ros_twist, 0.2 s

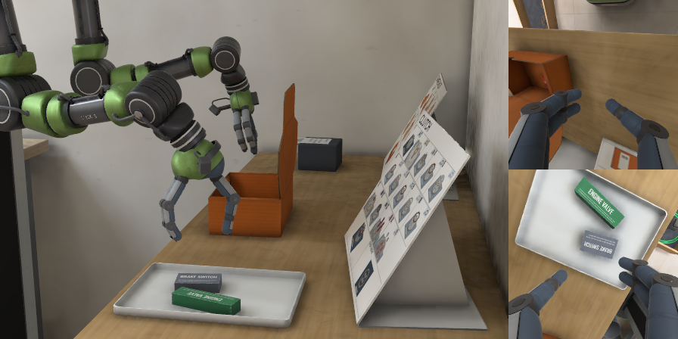R 548 -369 977, 7 -14 -99, -86 -52 2, 73, tips 0 -46 145, 12 44 147, -12 45 147. L 498 238 999, 27 -36 -89, 5 93 -36, 35, tips 0 27 145, 12 -25 147, -12 -26 147. Base. Camera 904 -1536 1367, -21 95 -23, 98 22 -1

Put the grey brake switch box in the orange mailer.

right_twist: {linear: {x: 0.014, y: -0.112, z: -0.002}, angular: {x: 0.47, y: -0.04, z: -1.08}}
right_gripper: {position: 0.074}
right_thumb: {thumb_x: 0.000, thumb_y: 0.000, thumb_z: 0.000}
right_index: {index_x: 0.000, index_y: 0.000, index_z: 0.000}
right_middle: {middle_x: 0.000, middle_y: 0.000, middle_z: 0.000}
left_twist: {linear: {x: 0.000, y: 0.000, z: 0.000}, angular: {x: 0.00, y: 0.00, z: 0.00}}
left_gripper: {position: 0.035}
left_thumb: {thumb_x: 0.000, thumb_y: 0.000, thumb_z: 0.000}
left_index: {index_x: 0.000, index_y: 0.000, index_z: 0.000}
left_middle: {middle_x: 0.000, middle_y: 0.000, middle_z: 0.000}
cmd_vel: {linear: {x: 0.000, y: 0.000}, angular: {z: 0.00}}
